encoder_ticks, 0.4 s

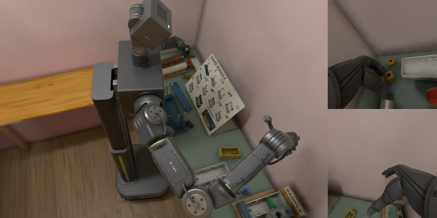R joints 63 67 -41 106 79 -68 43, 552 -281 1320, 9 42 -90, 100 -3 8, 81, tips 13 -11 103, 20 89 104, 5 90 105, -9 34 56, -18 32 50. L joints 5 45 9 41 55 -28 9, 399 663 870, 16 -12 -98, -63 -78 -1, 18, tips 13 -24 105, 20 -56 105, 5 -54 105, -9 -34 56, -18 -33 50. Torso joints 926. Base. Camera 65 -600 2050, 8 55 -83, 100 -9 3
2761,2811,1584,3256,2951,1273,2537,81,13,-11,103,20,89,104,5,90,105,-9,34,56,-18,32,50,2106,2557,2155,2517,2672,1732,2146,18,13,-24,105,20,-56,105,5,-54,105,-9,-34,56,-18,-33,50,926,0,0,2048

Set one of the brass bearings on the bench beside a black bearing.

2761,2811,1584,3256,2951,1273,2537,81,13,-10,103,20,89,104,5,90,105,-9,34,56,-17,32,51,2105,2557,2155,2517,2671,1732,2146,0,15,-48,96,18,-41,101,5,-44,101,-9,-34,53,-17,-33,48,926,0,0,2048
